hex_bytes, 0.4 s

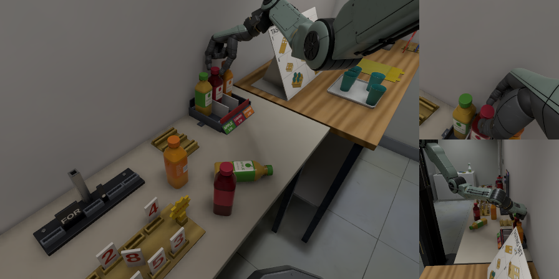R 31 426 838, -28 91 -32, -83 -6 56, 18, tips 20 32 148, 20 83 150, 8 54 76, -14 52 67. Base. Camera 606, 1 68 74, 100 -2 0

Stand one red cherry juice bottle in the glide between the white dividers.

8D77BF7077DE817890D92800800800800800800800800800800800800800800800
